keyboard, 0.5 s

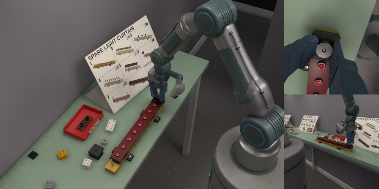R 85 1209 1171, 2 100 0, 82 -1 -58, 24. Base. Camera 1276, 0 71 70, 100 0 0

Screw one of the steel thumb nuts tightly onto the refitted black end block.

> a11 s4 e61 x24
